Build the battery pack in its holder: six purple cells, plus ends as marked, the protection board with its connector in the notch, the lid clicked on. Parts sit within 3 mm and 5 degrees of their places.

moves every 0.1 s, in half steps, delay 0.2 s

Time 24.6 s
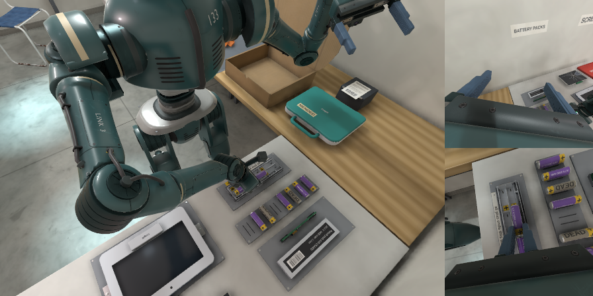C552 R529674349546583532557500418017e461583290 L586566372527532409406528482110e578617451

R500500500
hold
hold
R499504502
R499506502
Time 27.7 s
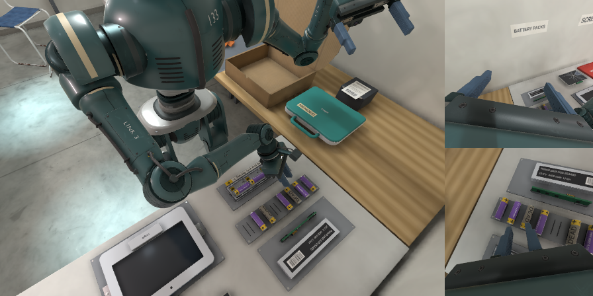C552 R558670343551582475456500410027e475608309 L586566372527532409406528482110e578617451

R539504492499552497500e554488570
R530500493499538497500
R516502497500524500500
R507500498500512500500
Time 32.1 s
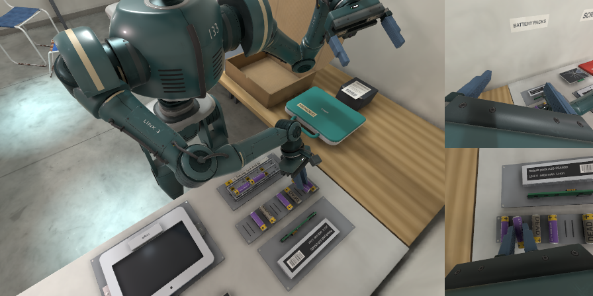C552 R569673341538586466434500425017e487612322 L586573372527532409406528482110e578624451

R477498524501446503500
R479496524499446502500
R476498526500446500500
R474498527500446500500
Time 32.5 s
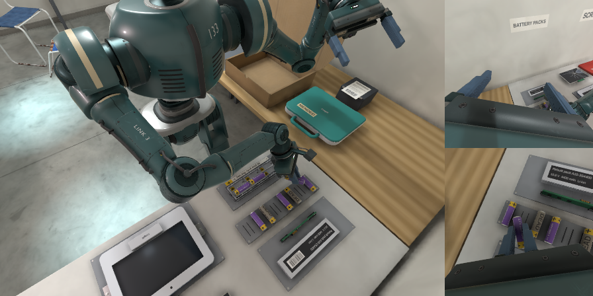C552 R564671346547586481463500407017e481610312 L586573372527532409406528482110e578624451

R474498525500446500500
R474498527501448503500
R471500528501448503500
R468500531500446500500e490474480
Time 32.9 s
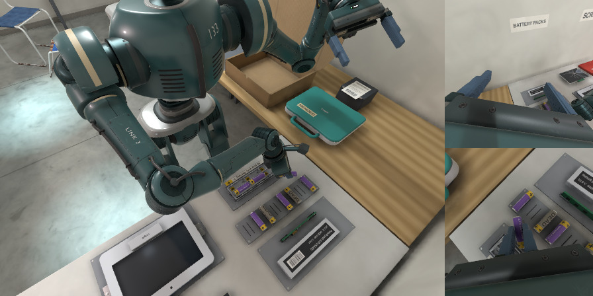C552 R559671351551586500501500400017e475607305 L586573372527532409406528482110e578624451

R465504532500446500500
R465506534499450502500
R469514527499460502500
R476520519500472500500
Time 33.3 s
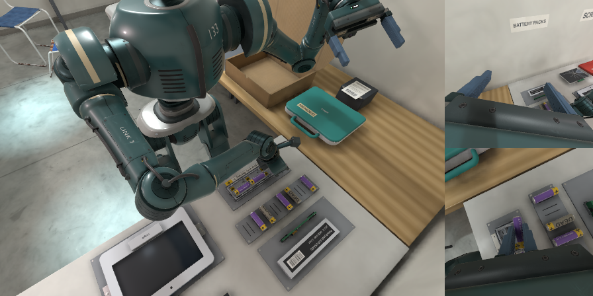C552 R552671359546586522543500410017e473602300 L586573372527532409406528482110e578624451

R488520511500486500500
R496516505
R499510504
hold
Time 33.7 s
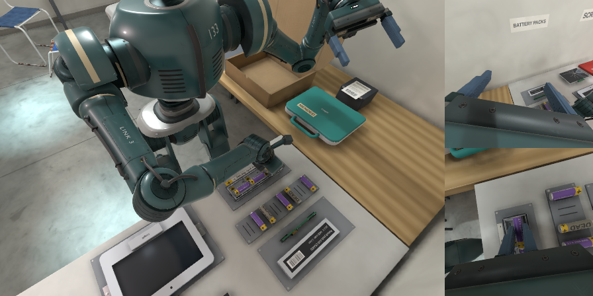C552 R548674362542586529557500418017e472602300 L586573372527532409406528482110e578624451

hold
hold
R501504496
R501508496
R499510496
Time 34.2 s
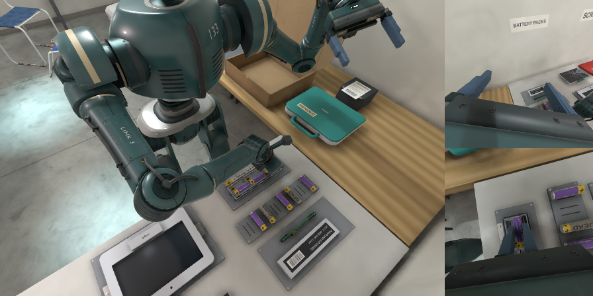C552 R548675363542586529557500418017e472603300 L586573372527532409406528482110e578624451

R501506498
hold
R500502500500500500510
R500502500500500500506
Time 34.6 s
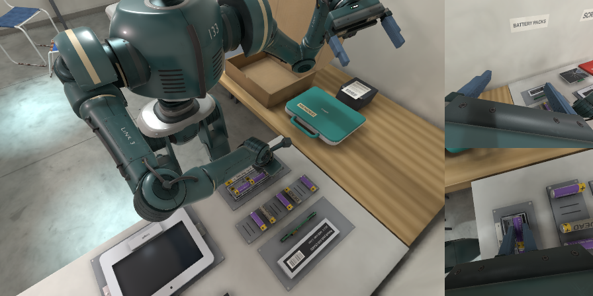C552 R548677362542586529557500418017e472604300 L586573372527532409406528482110e578624451

R500500500
hold
hold
hold
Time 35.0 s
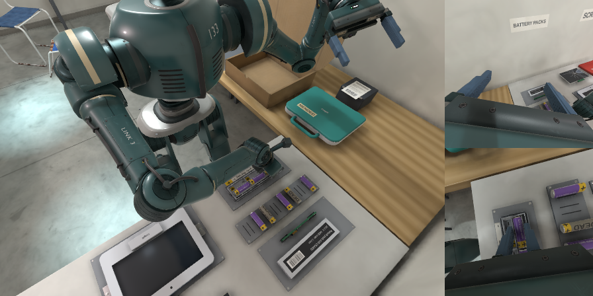C552 R548677362542586529557500418023e472604300 L586573372527532409406528482110e578624451

R500490500500502500500
R499480497500506500500
R495466490500512500500
R486458478500516500540 L503502499500500500460
R471456456503516499540 L511508493501498503460
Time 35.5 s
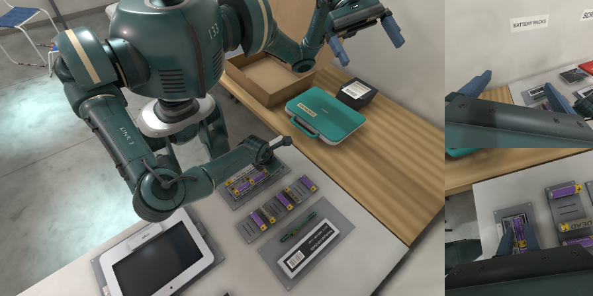C552 R548674361543586528555500416023e472603300 L586573372527532409406528482110e578624451

R457458434503516499540e438470453 L520520486505496504460
R449462421501520498534e426466451 L537540473508492507460
R449464417501522498500 L552560461511488510460
R445468413501524498500 L555576451512486513460
